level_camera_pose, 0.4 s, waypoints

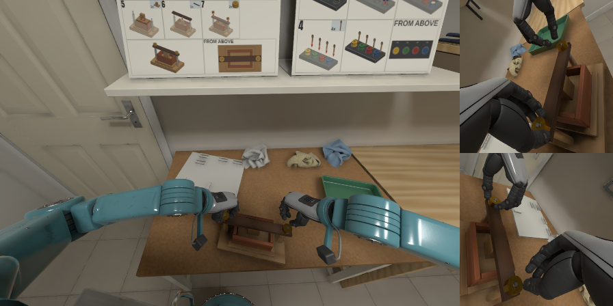R 178 455 199, 0 100 0, -48 0 88, 7, tips 15 36 125, 23 57 125, 6 57 126. L -13 482 218, 0 100 1, -82 1 -58, 19, tips 13 -29 124, 23 -61 124, 6 -64 125. Base. Head 11 43. Camera 625, 0 68 73, 100 0 0
R544614300500600500452500588007t500500500i500500500m500500500 L497620305500600501418501442019t500500500i500500500m500500500 B500500500 E500500

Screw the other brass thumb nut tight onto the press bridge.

R544614299500600500447500585007m500499500 L497620304501600501418501443003t498484495i499506498m500509496
